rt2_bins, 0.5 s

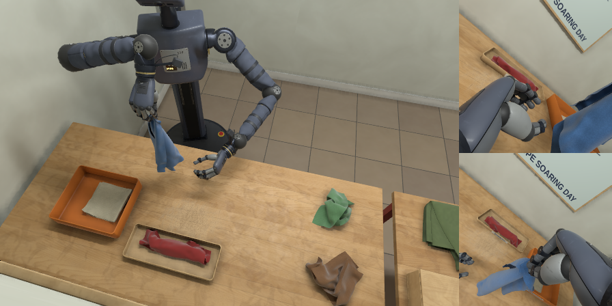R 547 -59 464, 0 0 -100, 96 -29 0, 0, tips 12 39 124, 21 44 124, 4 50 126, -12 47 122, -27 49 109. L 576 50 146, 1 -99 -12, -100 -1 0, 29, tips 15 -25 124, 21 -68 125, 4 -68 125, -13 -69 122, -27 -70 109. Base. Camera 1196 131 1219, -53 5 -85, 11 99 -1

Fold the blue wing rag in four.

0 128 128 128 128 128 128 254 128 128 128 128 128 128 128 128 128 128 128 128 128 128 128 128 128 128 128 128 128 178 128 128 128 128 128 128 128 128 128 128 128 128 128 128 128 128 128 128
